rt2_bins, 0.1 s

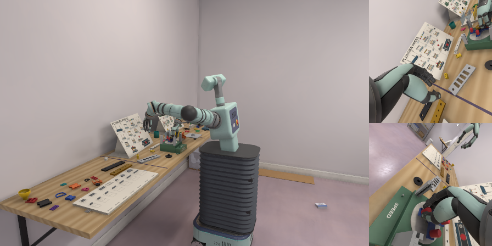R 434 21 107, -1 0 -100, 26 97 0, 7, tips 13 28 104, 21 46 105, 5 49 105. L 466 388 251, 0 0 -100, -88 48 -1, 23, tips 12 -22 105, 20 -57 105, 6 -57 105. Base. Camera -419 1827 687, 38 -90 -22, -92 -39 1

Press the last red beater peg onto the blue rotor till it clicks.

0 128 128 128 128 128 128 226 128 126 128 128 129 128 128 129 128 128 128 128 128 128 128 183 128 128 128 128 128 128 128 128 128 128 128 128
